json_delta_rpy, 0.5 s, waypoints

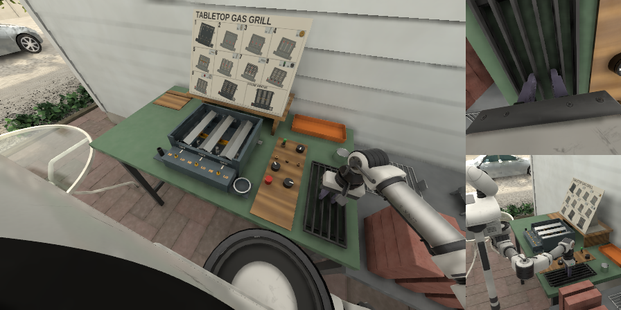R 613 -191 876, 0 0 -100, -1 100 0, 30. Base. Head 24 50. Camera 241 31 1425, 59 26 -77, 41 -91 0

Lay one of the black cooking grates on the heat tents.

{"arm": {"position": {"x": 12.7, "y": 38.2, "z": 104.8}, "rotation": {"roll": -0.1, "pitch": -0.1, "yaw": -8.5}, "grip": 0.00}, "base": {"forward": 0.0, "left": 0.2, "turn_left": 0.0}}
